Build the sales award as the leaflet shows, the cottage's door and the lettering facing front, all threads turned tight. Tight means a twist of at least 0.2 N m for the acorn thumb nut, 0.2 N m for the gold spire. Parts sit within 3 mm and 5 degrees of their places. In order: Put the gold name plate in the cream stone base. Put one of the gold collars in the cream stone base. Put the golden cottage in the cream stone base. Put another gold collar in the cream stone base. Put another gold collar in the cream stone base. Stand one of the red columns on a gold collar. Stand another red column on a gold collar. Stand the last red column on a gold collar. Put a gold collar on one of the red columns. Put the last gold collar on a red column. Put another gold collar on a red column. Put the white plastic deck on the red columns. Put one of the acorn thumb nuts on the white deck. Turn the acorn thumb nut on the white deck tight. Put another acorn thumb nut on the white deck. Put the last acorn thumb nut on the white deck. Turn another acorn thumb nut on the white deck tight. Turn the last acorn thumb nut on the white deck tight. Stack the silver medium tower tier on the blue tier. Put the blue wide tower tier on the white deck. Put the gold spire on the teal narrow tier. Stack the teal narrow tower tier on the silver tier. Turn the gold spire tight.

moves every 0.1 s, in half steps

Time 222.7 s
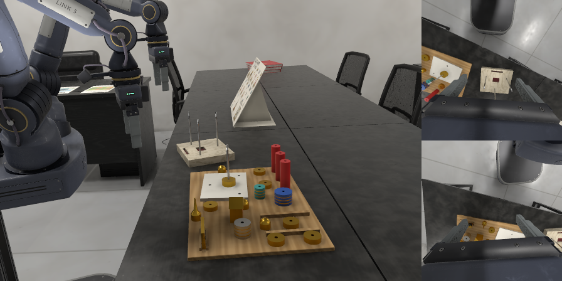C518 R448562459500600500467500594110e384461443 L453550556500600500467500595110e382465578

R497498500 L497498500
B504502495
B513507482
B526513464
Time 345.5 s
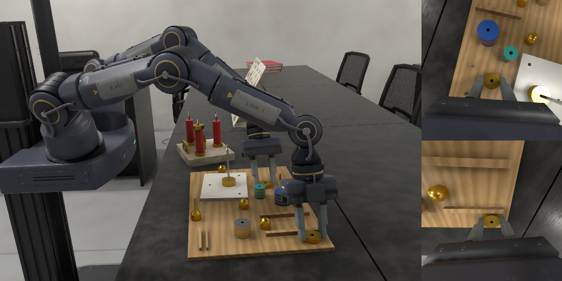C518 R545614429504597475599500516036e474523462 L529613498507590457401500484037e469513555

hold
L499498502
hold
hold
R499476502 L499476502
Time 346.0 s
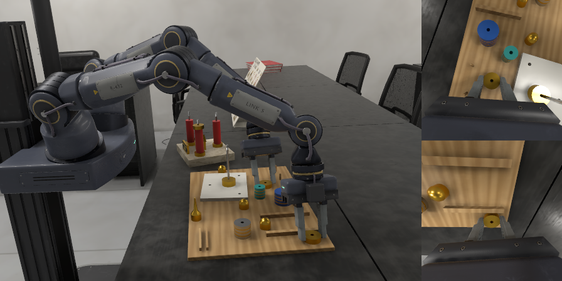C518 R545614429504597475599501516036e474523462 L529613499507590456401500484037e469513555

R497452508 L499450502
R490436535498498499500 L498418503
R478438568498494499500 L493400510500502500500
R470448592500492500500 L489398532500504500500
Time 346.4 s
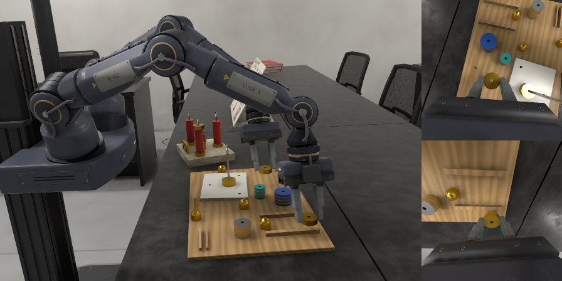C518 R544604435505596474598500518036e472511465 L529599499507590456401500484037e466504556

R466462604500490500500e479432539 L482412556500508500500
R467472610500490500500 L473438582502512501500
R467472614500490500500 L467460600502516501500
R466470611502490501500 L463474609500518500500
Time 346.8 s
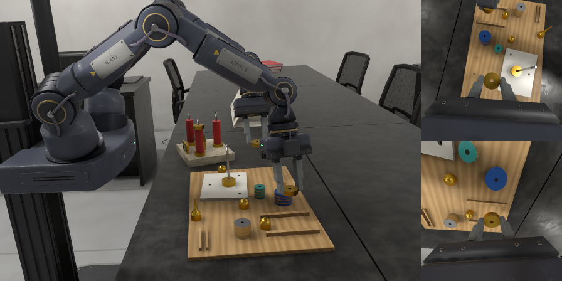C518 R537597457507596475597500525036e467497474 L524585514504590457400500492037e461490568

R466470609502490501500 L463480609500518500500
R467472610500490500500 L464480607500516500500
R467470610500490500500 L466480609502516501500
R466472611500490500500 L465480610500516500500
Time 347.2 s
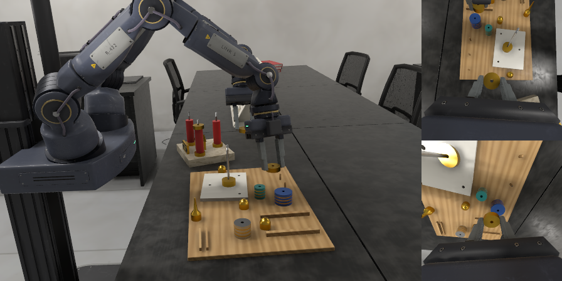C518 R530591479509597475595500532036e462489485 L517581536499590456400501503037e457483583

R468472608500490500500 L464480607500518500500
R467472610500490500500 L464480607500518500500
R466470611502490501500 L465478610500518503500
R465472610502490501500 L465480610502516501500
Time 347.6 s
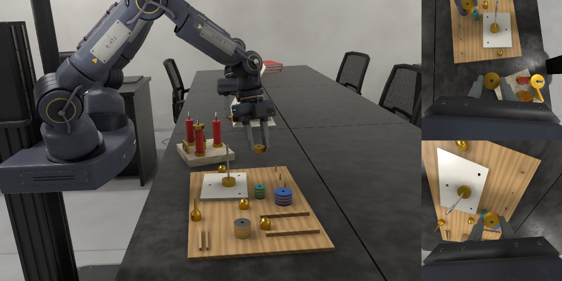C518 R524586502510597476592500539036e457484495 L510577559493590456401500516037e451478597

R468472605500490500500e484490543 L465480606502516501500
R466472609500490500500e485494544 L464480607500516500500
R468472608500490500500 L462480606500516500500
R466472611500490500500 L463480609502518501500
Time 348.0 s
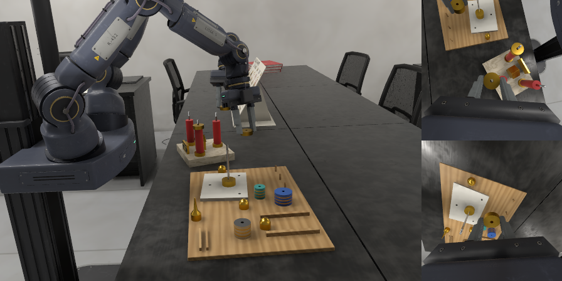C518 R517580524512597477589500545036e452481505 L502574581489590457404501527037e445475607

R467472607500490500500 L465478606502518501500
R468472605500490500500 L467478607500516500500
R466472609502490501500 L464480607500516500500
R466472609502490501500 L465480606500516500500
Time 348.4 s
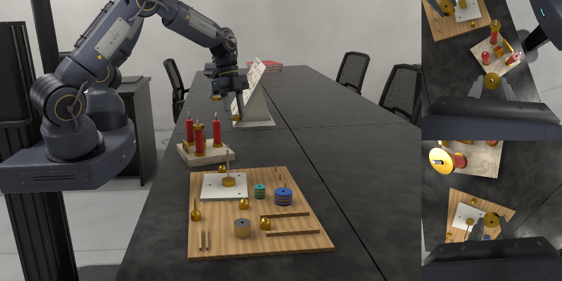C518 R511574547513597478586500552036e448482515 L495569603484590459408501538037e440474615

R468472605500490500500 L465480606502516501500
R467472607500490500500 L465478606502516501500
R466472609500490500500 L466480601502516501500
R468474605501490498500 L471484580500514500500
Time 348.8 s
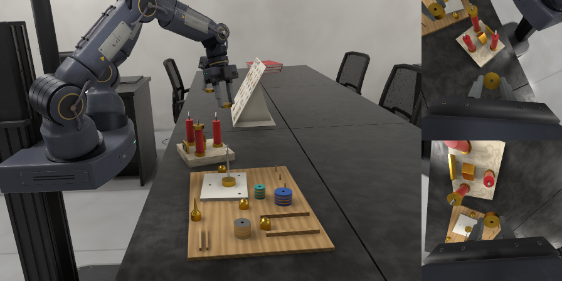C518 R504569569514597478582501557036e445486527 L489566625479590462413500549037e437475620

R470480599501490498500 L478488558500510500500
R477504565 L488492531
R489528529500496500500 L496496509
R498526503
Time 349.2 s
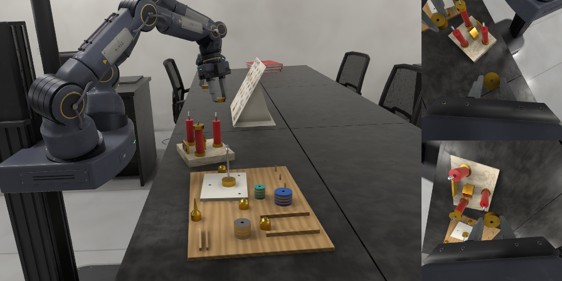C518 R500569584516596479579500561036e443492536 L486564634477590463415500552037e437476623

R498510499
L497498498
hold
hold
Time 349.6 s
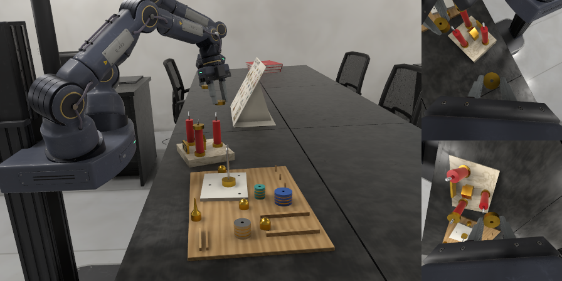C518 R500571584516596479579500562036e444493536 L486564633477590463415500552037e437476623

hold
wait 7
R497500493 L498498496
L499498494
hold
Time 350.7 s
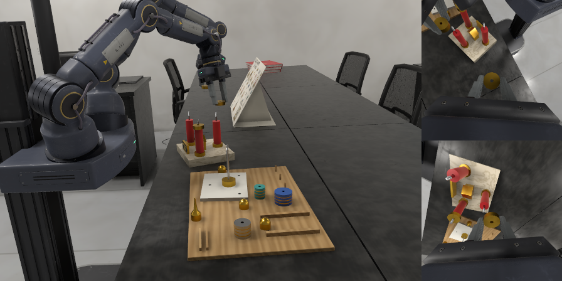C518 R500571583516596479579500562036e444492536 L486564633477590463415500552037e437476623

hold
L497498498
hold
R489504492
R477512481502500501500
R475522480
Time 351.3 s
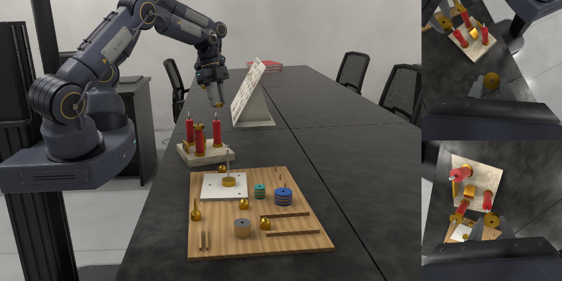C518 R497573581516597480579500562036e443490535 L486564633477590463415500552037e437476622

R482526487
R490526493e510508500
R495524496
R497520498
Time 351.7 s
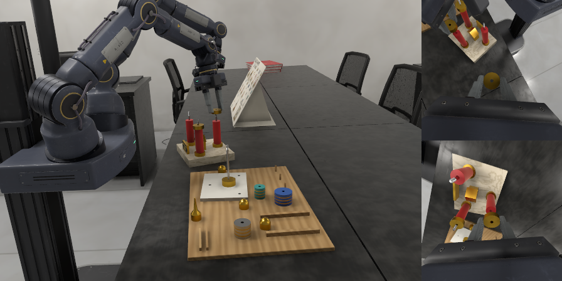C518 R496578580515597480579500562036e443490534 L486564633477590463415500552037e437476622

R498518499
R500518497
R500518497
hold
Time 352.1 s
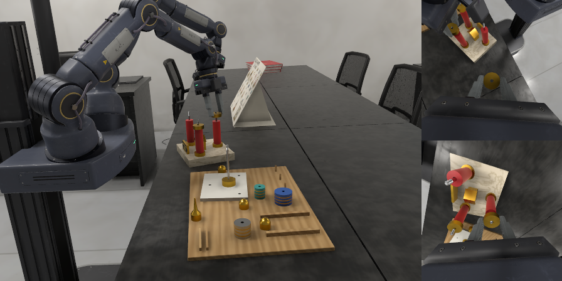C518 R496581580516597480579500562036e444491535 L486564633477590463415500552037e437476622

hold
hold
R497508498
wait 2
R497504498
R497500498
hold
R495500496
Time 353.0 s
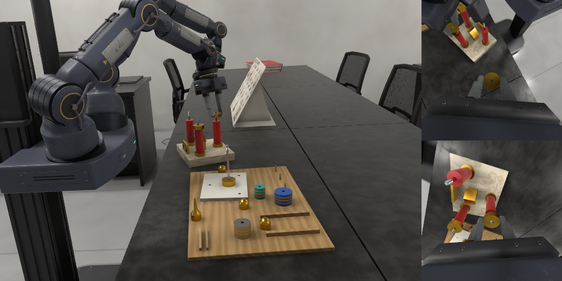C518 R496581580516597480579500562036e444491535 L486564633477590463415500552037e437476622

hold
R495502496
R497500498
R497500498
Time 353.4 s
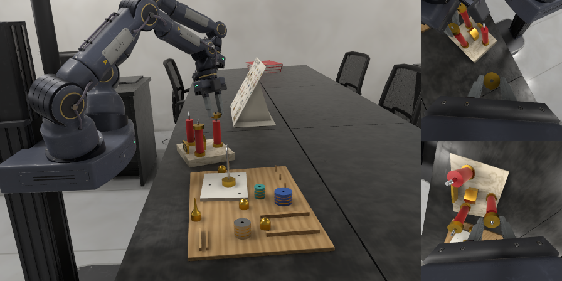C518 R495582580516597480579500562036e444491534 L486564633477590463415500552037e437476622

R498502499
R498504499
R500504497
hold
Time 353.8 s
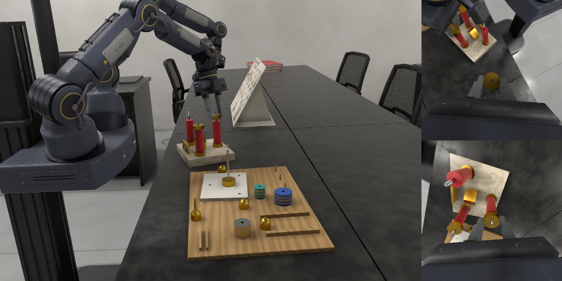C518 R495582580515597480579500562036e444492535 L486564633477590463415500552037e437476622

hold
R498498499
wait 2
R498504499
R498510499
R498514499
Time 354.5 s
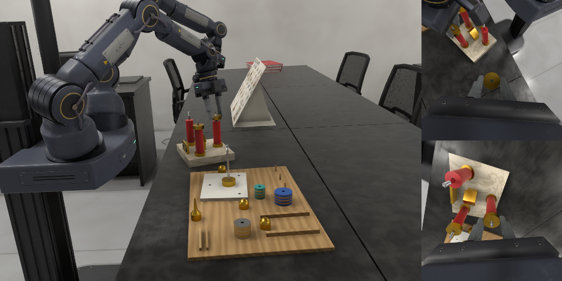C518 R495584580515597480579500562036e444492535 L486564633477590463415500552037e437476622

R497512498500500500514
R497506498
hold
hold
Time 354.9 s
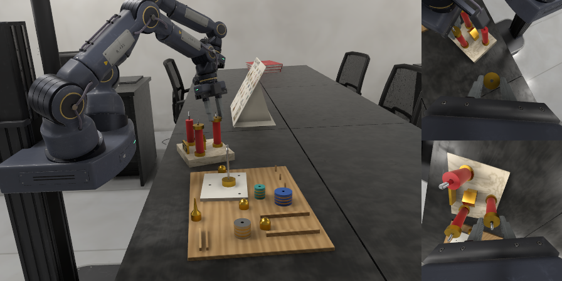C518 R495585580515597480579500562036e445493536 L486564633477590463415500552037e437476622

R500500497
hold
R498496499 L496498495
R498476499 L491498479
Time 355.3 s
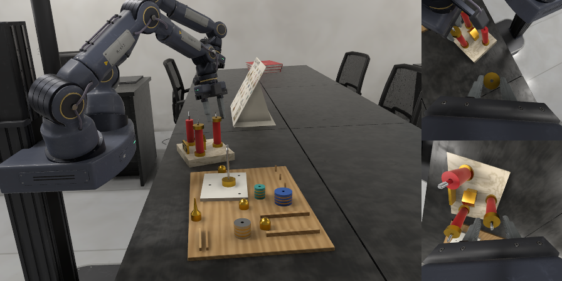C518 R496586580515597480579501562050e445493536 L486564633477590463415500552037e437476622

R497456493500498500492 L483498458
R504452468500488503500 L475496430
R509462437499474504500 L464498407
R516478417499466504500 L460498395
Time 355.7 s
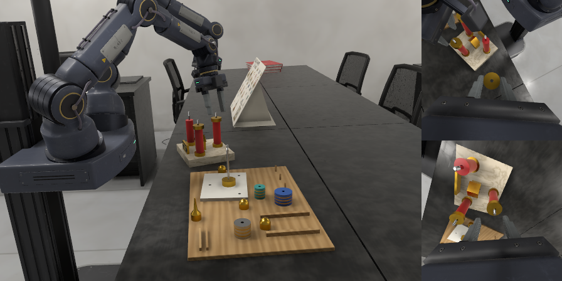C518 R497577574515597481573502569049e444487529 L481564620477590463415500552037e431471619

R516492413499462504500 L460498395
R516500410500460507500 L461500397
R517502409500460507500 L464504407
R515502407498460506500 L477520436
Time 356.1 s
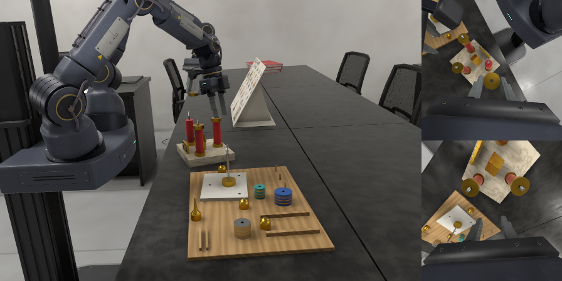C518 R500577559516597485554504584042e446480514 L475565602477590463415500552037e423466615

R514502409499462504500 L490532470
R515502412499462504500 L496526495
R516500410498462506500
R514500409498460506500 L498498499500502500500
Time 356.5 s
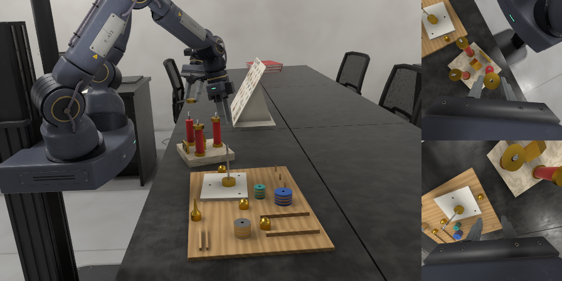C518 R504577538516598489525507597042e448476499 L473570596477590462415500552037e426467615

R514500409500460507500e509498420
R516502410501460506500e506500420 L498498499500500500500
R517502409499460504500e502502425
R514502409498460506500
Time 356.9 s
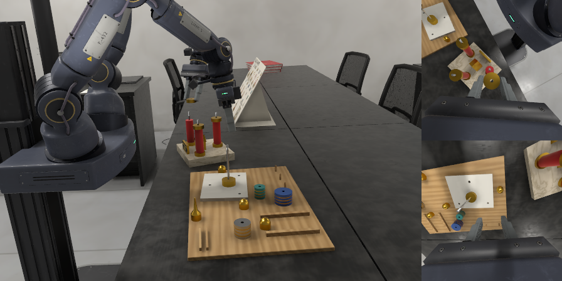C518 R507578522515599493500507600042e448475483 L473570596477590462415500553037e426467615

R514500409498460506500
R514500409500462507500
R514502409498460506500
R515502412499460504500
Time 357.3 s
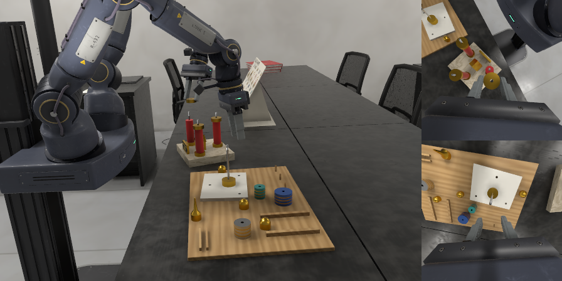C518 R511578501512599496469507595042e448477470 L473570596477590462415500553037e426467615

R514500409499460504500
R515500407500460507500
R514500409498460506500
R514502409499460504500
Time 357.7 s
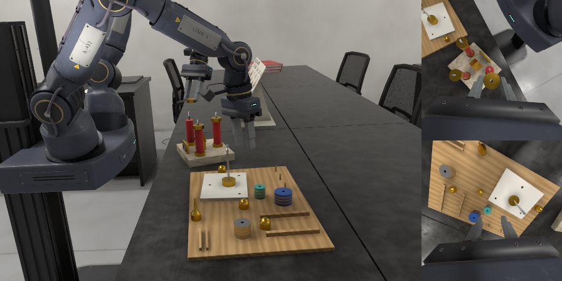C518 R515579482508600499443506582042e447480459 L473570596477590462415500553037e426467615

R513500411499460504500
R513502411498460506500
R514502409498460506500
R515502412499460504500
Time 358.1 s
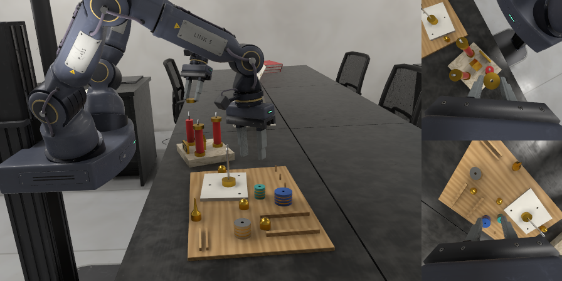C518 R518579464504600500422503563042e447485450 L473570596477590462415500553037e426467615

R515504412499460504500
R513520413499462504500
R512542422498466506500
R507574446499476504500
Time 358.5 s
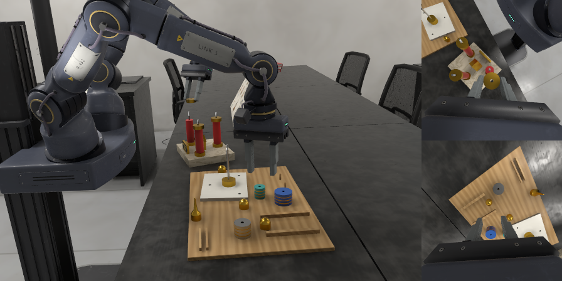C518 R521584446500600500408500540042e449493443 L473569596477590462415500553037e426467615

R502592477
R499588494e523548485
R500566500498498499500
R499532502
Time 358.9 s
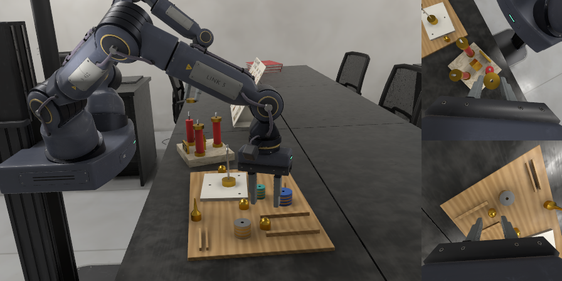C518 R522601443499600500406499535042e454502440 L473570596477590463415500553037e426467615

hold
R497498500
hold
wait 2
R499498502 L499500502
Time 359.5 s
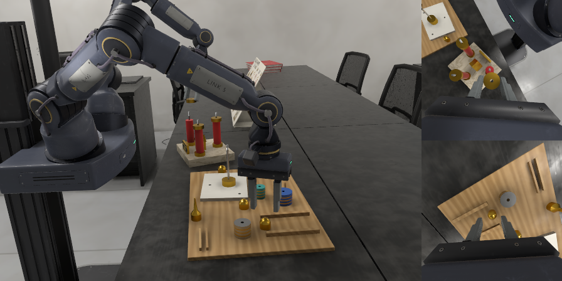C518 R522602443500600500406500535042e455503440 L473570596477590463415500553037e426467615

R499498504
hold
R499498502
hold
hold
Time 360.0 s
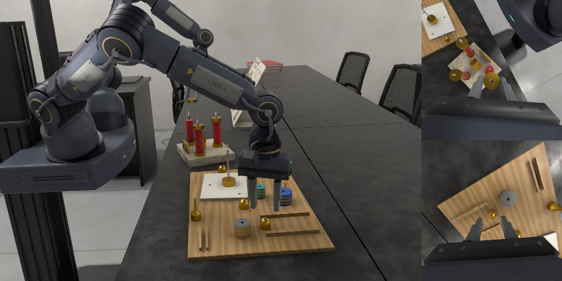C518 R522602443500600500406500535042e455503440 L473570596477590463415500553037e426467615

L492506484
L486516468
L484526461
L486530468
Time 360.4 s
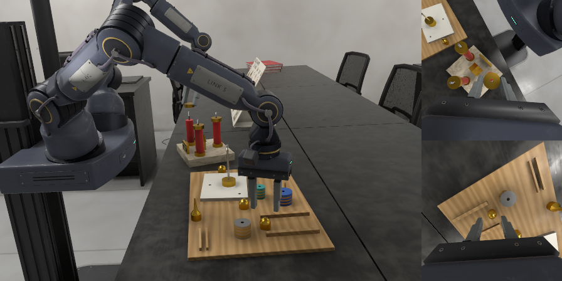C518 R522602443500600500406500535042e455503440 L471574590477590463415500553037e427467614

L493528483
L495524494
L497520500
L499522502
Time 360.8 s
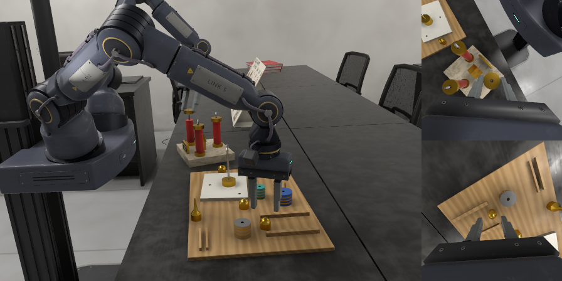C518 R522602443500600500406500535042e455503440 L470579588477590463415500553037e430468613

L499520502
L497518500
L497512500
hold
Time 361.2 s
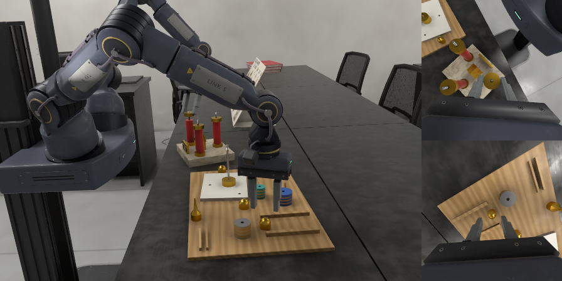C518 R522602443500600500406500535042e455503440 L470581588477589462415500553037e432469614

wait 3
L497506500
L497502500
hold
L496502499
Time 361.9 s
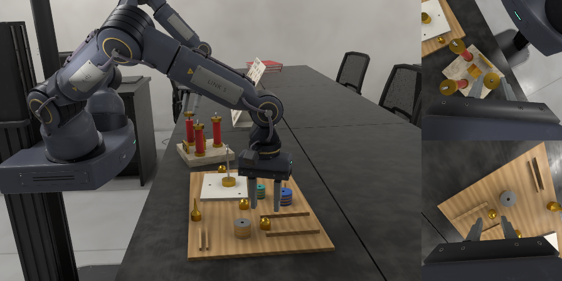C518 R522602443500600500406500535042e455503440 L470581588477590462415500553037e432469614

hold
L495502496
hold
L497504498
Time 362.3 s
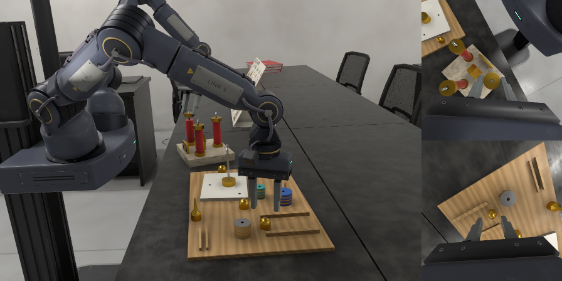C518 R522602443500600500406500535042e455503440 L470581588477590463415500553037e432469613

L499504502
L499506502
hold
L499500502
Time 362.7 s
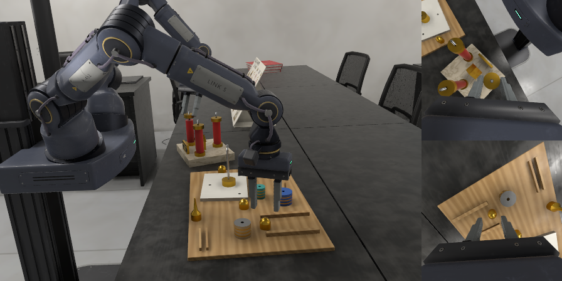C518 R522602443500600500406500535042e455503440 L470582588477590462415500553037e433470614

hold
hold
L499504502
L499510502
L497514500
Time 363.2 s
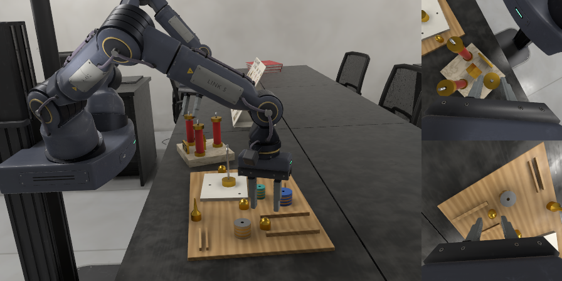C518 R522602443500600500406500535042e455503440 L470583588477590463415500553037e433470614

L497514500500500500513
L497508500
hold
hold
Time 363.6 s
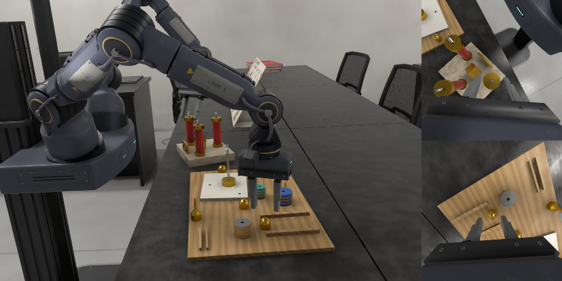C518 R522602443500600500406500535042e455503440 L470585588477590462415500553050e435471614

L499496502
L499480502
L500456500
L498426499
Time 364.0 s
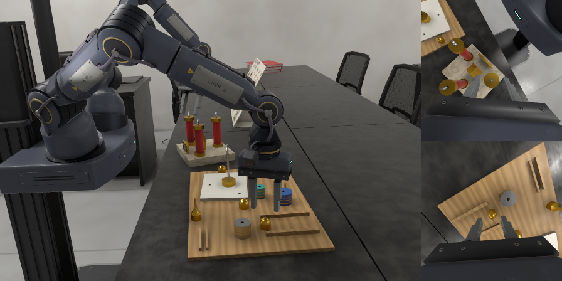C518 R522602443500600500406500535042e455503440 L470579588477590463415500553050e432469614

L501408491
L510420465500494500500
L520448435500490500506
L529486412500486500500
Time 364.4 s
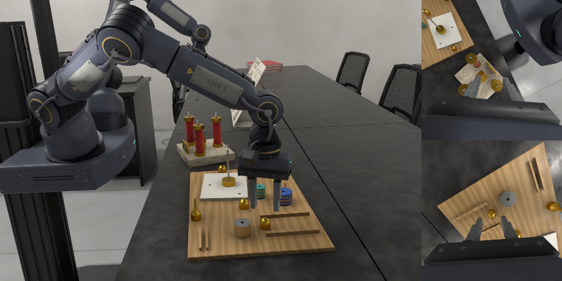C518 R522602443500600500406500535042e455503440 L473565579479590462413500549050e423465612

L533514403500484500500
L533532400499484502500
L534534401498484499500
L534534401498484499500
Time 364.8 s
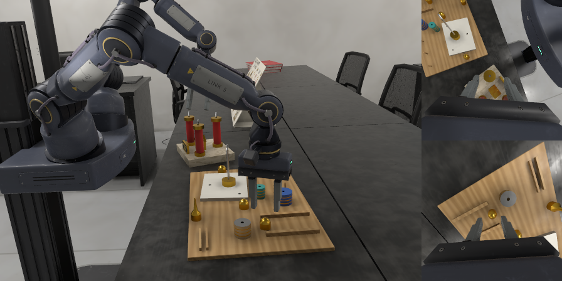C518 R522602443500600500406500535042e455503440 L481571559483590460408500538056e433467605

L534532401498482499500
L533534403498482499500
L534534401498482499500
L534534401501484498500
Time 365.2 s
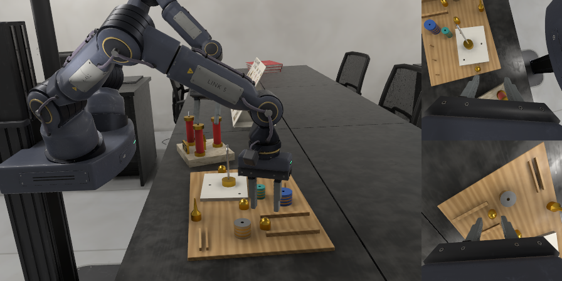C518 R522602443500600500406500535042e455503440 L488579539488590458404499527056e444472594

L534532401501484498500
L534532401498484499500
L534532406498484499500
L534534401498484499500
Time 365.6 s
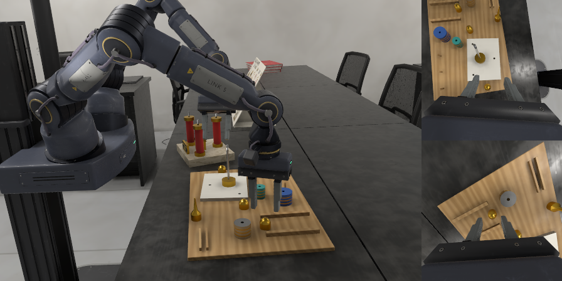C518 R522602443500600500406500535042e455503440 L496586518492590457401499516056e452478579

L535534404500484497500
L533538410498484499500
L528544421498486499500
L517548453498490499500
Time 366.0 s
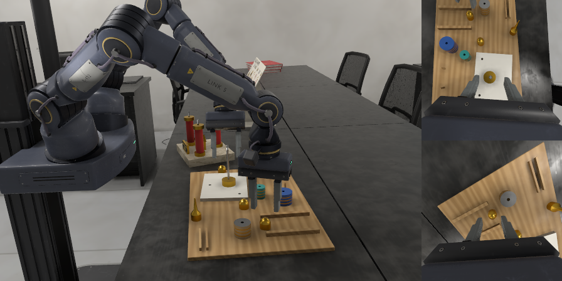C518 R522602443500600500406500535042e455503440 L502594500497590456400500506056e458488564

L506546482
L502528501
L499510504
hold
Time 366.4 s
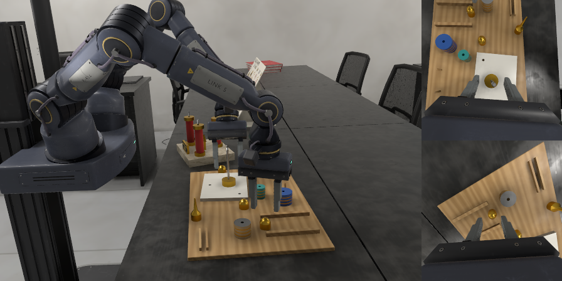C518 R522602443500600500406500535042e455503440 L503599499498590456400500504056e460492561

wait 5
L498498503
hold
hold
hold
R498510503 L499510502
R498526503 L498526503
